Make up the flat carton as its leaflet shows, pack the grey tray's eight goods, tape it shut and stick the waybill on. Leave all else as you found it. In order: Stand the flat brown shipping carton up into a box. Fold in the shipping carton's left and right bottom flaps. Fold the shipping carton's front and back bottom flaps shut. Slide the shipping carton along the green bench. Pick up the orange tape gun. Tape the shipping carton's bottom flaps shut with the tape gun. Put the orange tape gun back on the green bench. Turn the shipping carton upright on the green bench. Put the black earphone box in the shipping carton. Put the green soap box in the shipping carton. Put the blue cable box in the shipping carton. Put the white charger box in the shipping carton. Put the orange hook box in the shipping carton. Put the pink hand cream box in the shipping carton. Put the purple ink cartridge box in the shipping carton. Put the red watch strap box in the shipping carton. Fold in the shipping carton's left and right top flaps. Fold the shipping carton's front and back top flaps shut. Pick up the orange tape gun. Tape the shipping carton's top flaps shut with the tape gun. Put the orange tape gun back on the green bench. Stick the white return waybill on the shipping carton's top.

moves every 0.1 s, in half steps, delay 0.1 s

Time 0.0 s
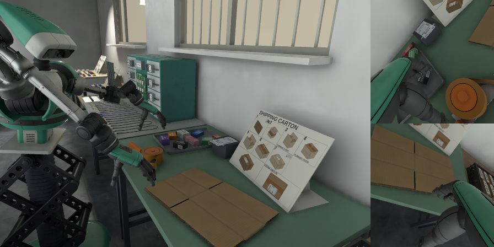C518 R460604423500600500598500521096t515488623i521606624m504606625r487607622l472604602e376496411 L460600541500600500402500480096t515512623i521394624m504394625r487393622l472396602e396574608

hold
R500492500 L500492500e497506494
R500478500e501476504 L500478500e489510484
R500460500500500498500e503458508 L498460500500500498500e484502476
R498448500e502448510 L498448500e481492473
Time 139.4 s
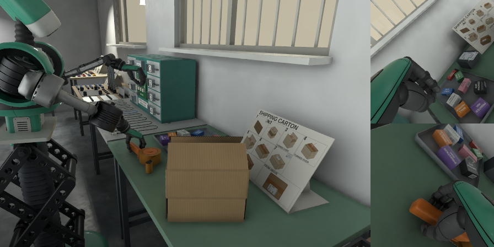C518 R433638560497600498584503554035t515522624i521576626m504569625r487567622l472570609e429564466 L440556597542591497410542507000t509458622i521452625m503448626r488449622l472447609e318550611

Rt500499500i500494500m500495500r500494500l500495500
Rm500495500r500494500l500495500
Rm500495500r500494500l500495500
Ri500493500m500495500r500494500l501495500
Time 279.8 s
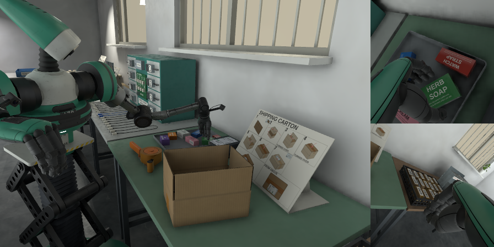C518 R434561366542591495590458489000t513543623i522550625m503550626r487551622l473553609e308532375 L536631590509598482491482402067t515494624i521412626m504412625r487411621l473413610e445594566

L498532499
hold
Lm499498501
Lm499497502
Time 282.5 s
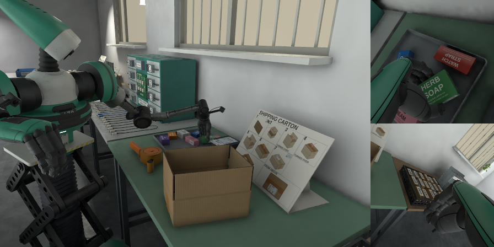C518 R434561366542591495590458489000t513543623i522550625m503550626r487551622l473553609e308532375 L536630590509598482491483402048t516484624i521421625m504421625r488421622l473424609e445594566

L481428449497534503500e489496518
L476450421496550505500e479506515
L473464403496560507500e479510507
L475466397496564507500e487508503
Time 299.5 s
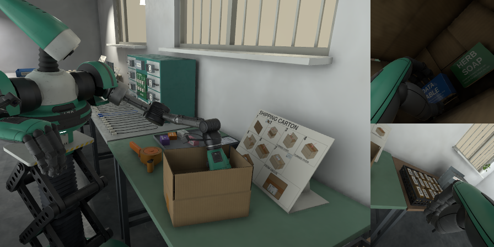C518 R434561366542591495590458489000t513543623i522550625m503550625r487551622l473553609e308532375 L530627459508595530478472593043t515482625i521424625m504424625r488426622l473427609e469579530

Lt500502500i500498500m500497500r500497500l500497500
Li500498500m500498500
Lm500500499
Lt500502500m500501500r500498500l500498500
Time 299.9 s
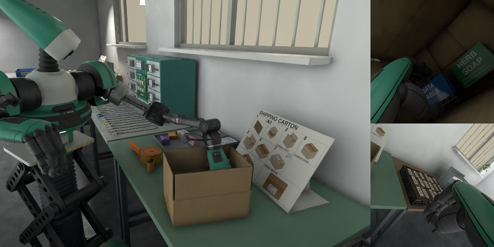C518 R434561366542591495590458489000t513543623i522550625m503550625r487551622l473553609e308532375 L530627459508595530478472593047t515484625i521422625m504422624r488422622l473424609e469579530

Lm500500501l500495500
L500492500m500499501
L500452500
L500410500l499499500
L499390496e519458497
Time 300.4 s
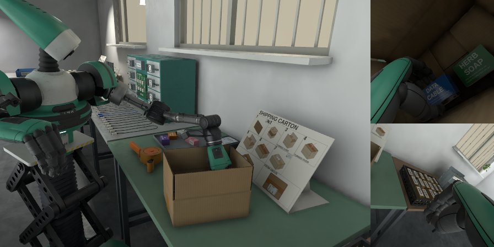C518 R434561366542591495590458489000t513543623i522550625m503550625r487551622l473553609e308532375 L530620459508595530478472594049t514485625i521422625m504421625r488421622l473419609e469578530

L498390491e520454489
L499390487
L498392491499498502500
L494404515499490502500
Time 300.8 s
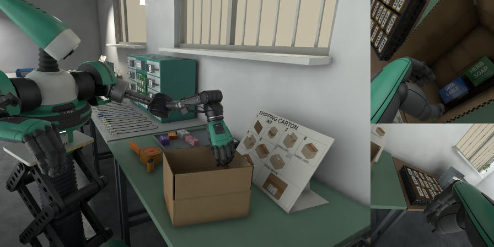C518 R434561366542591495590458489000t513543623i522550625m503550625r487551622l473553609e307532375 L530596457508595530477473594049t514485625i521422625m504421625r488421622l472419609e473569528

L489422547498480499500
L488450580496472499500
L484476601494466500500
L483492612493464502500
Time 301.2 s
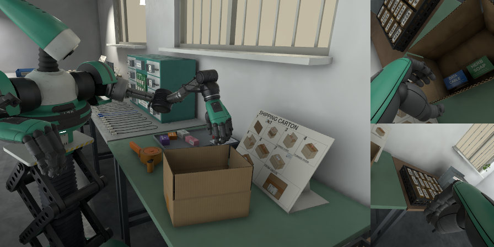C518 R434561366542591495590458489000t513543623i522550625m503550625r487551622l473553609e308532375 L527582469504596528462475589049t515485625i521422625m504421625r488421622l472419609e475565535

L481498611493462502500
L481502611495462503500
L481504611495462503500e455484610
L481508611494462500500
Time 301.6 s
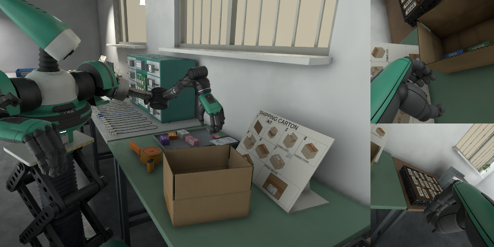C518 R434561366542591495590458489000t513543623i522550625m503550625r487551622l473553609e308532375 L523582489497597523442479579049t515485625i521422625m504421625r488421622l472419609e468567558

L480512609494462500500
L483512584495470503500
L487508561497480503500
L490508549499484502500e453390557
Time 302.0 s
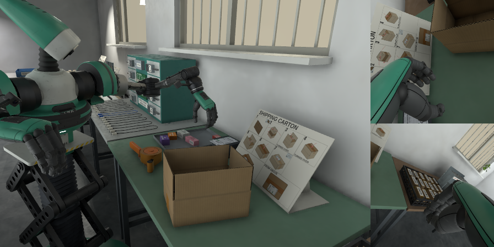C518 R434561367542591495590458489000t513543623i522550625m503550625r487551622l473553609e308532375 L519584512491598516422483561049t515485625i521422625m504421625r488421622l472419609e456558581

L492508543500484500500e451348542
L489512555498480501500e441340525
L485516585494470500500e425364516
L481520607492462500500
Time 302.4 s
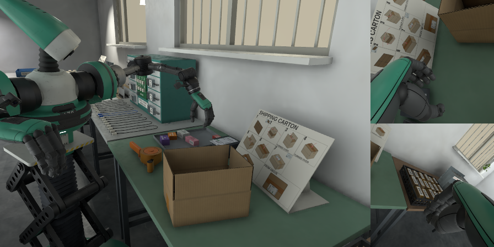C518 R434561366542591495590458489000t513543623i522550625m503550625r487551622l473553609e308532375 L517586524488598514415483550049t515485625i521422625m504421625r488421622l472419609e445530589

L479526612494460500500
L480528609494462500500
L481532607496464501500
R500500500 L481532605495464503500
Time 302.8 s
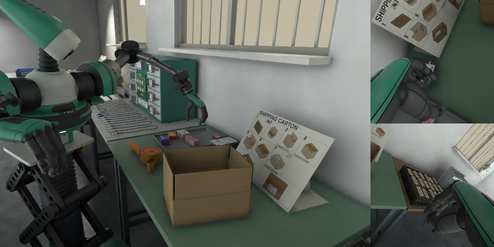C518 R434561366542591495590458489000t513543623i522550625m503550625r487551622l473553609e307532375 L512592547486599504404485524049t515485625i521422625m504421625r488421622l472419609e429513592

L481532605496464501500
L482530607496462501500
L482530607496462501500
L483530605496462501500
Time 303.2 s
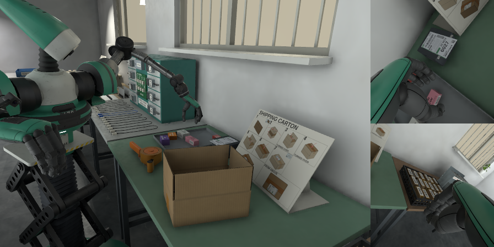C518 R434561366542591495590458489000t513543623i522550625m503550625r487551622l473553609e307532375 L508599570485599496401485497049t515485625i521422625m504421625r488421622l472419609e420508592

L483528605496464501500
L485526606496464501500
L486524608496462501500
L488520609496462501500
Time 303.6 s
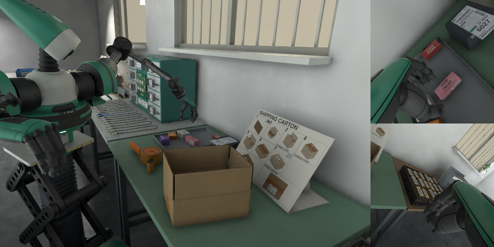C518 R434561366542591495590458489000t513543623i522550625m503550625r487551622l473553609e307532375 L505605592487598488406484471049t515485625i521422625m504421625r488421622l472419609e416509593

L488514611496462501500
L491508585498472499500
L495504540500486500500
hold
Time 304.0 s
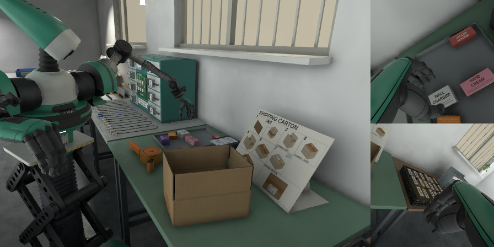C518 R434561366542591495590458489000t513543623i522550625m503550625r487551622l473553609e307532375 L502608612490598482415482450049t515485625i521422625m504421625r488421622l472419609e415512595

hold
hold
hold
L498546501500502500500t500502500i500497500m500497500r500497500l500497500
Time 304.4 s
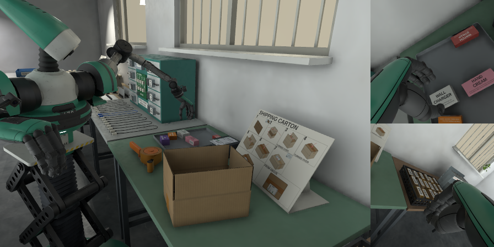C518 R434561366542591495590458489000t513543623i522550625m503550625r487551622l473553609e307532375 L502608612490598482416482449049t515485625i521422625m504421625r488421622l472419609e416512595

L496590501500504500500t500506500i500493500m500493500r500493500l501496500
L498600501500504500500
L498584501l500498500
L498568501l500498500
